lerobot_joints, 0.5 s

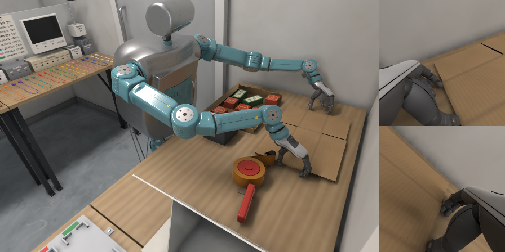R joints 87 6 -72 55 37 -69 54, 714 -52 14, 0 -1 -100, 100 -5 1, 62, tips 14 8 124, 21 85 125, 4 86 125. L joints 72 42 -35 43 82 -60 -6, 696 404 14, 2 -46 -89, -100 -5 1, 41, tips 15 -8 124, 15 -85 125, 6 -43 74. Torso joints 191. Base. Camera 829 -737 645, -53 63 -57, 79 61 -6
{"right_j1.pos": 86.5, "right_j2.pos": 5.7, "right_j3.pos": -72.2, "right_j4.pos": 55.0, "right_j5.pos": 37.4, "right_j6.pos": -69.2, "right_j7.pos": 53.5, "right_grip.pos": 65, "right_thumb_x.pos": 13.7, "right_thumb_y.pos": 8.2, "right_thumb_z.pos": 124.4, "right_index_x.pos": 21.1, "right_index_y.pos": 85.0, "right_index_z.pos": 125.0, "right_middle_x.pos": 4.3, "right_middle_y.pos": 85.8, "right_middle_z.pos": 125.2, "left_j1.pos": 72.2, "left_j2.pos": 41.6, "left_j3.pos": -35.5, "left_j4.pos": 43.3, "left_j5.pos": 82.2, "left_j6.pos": -59.9, "left_j7.pos": -6.4, "left_grip.pos": 43, "left_thumb_x.pos": 14.5, "left_thumb_y.pos": -7.9, "left_thumb_z.pos": 123.7, "left_index_x.pos": 15.1, "left_index_y.pos": -85.3, "left_index_z.pos": 125.2, "left_middle_x.pos": 6.2, "left_middle_y.pos": -43.2, "left_middle_z.pos": 74.5, "t1.pos": 191.1, "forward.pos": 0.0, "left.pos": 0.0, "turn_left.pos": 0.0}

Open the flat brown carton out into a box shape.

{"right_j1.pos": 88.5, "right_j2.pos": 5.0, "right_j3.pos": -71.1, "right_j4.pos": 55.7, "right_j5.pos": 38.3, "right_j6.pos": -71.8, "right_j7.pos": 53.1, "right_grip.pos": 65, "right_thumb_x.pos": 15.7, "right_thumb_y.pos": 8.2, "right_thumb_z.pos": 124.4, "right_index_x.pos": 20.8, "right_index_y.pos": 86.0, "right_index_z.pos": 126.0, "right_middle_x.pos": 4.2, "right_middle_y.pos": 86.2, "right_middle_z.pos": 125.1, "left_j1.pos": 71.7, "left_j2.pos": 41.5, "left_j3.pos": -35.1, "left_j4.pos": 43.3, "left_j5.pos": 82.7, "left_j6.pos": -59.6, "left_j7.pos": -6.5, "left_grip.pos": 43, "left_thumb_x.pos": 16.2, "left_thumb_y.pos": -8.0, "left_thumb_z.pos": 124.5, "left_index_x.pos": 15.3, "left_index_y.pos": -85.4, "left_index_z.pos": 125.3, "left_middle_x.pos": 6.2, "left_middle_y.pos": -43.1, "left_middle_z.pos": 74.5, "t1.pos": 191.0, "forward.pos": 0.0, "left.pos": -0.2, "turn_left.pos": 0.0}
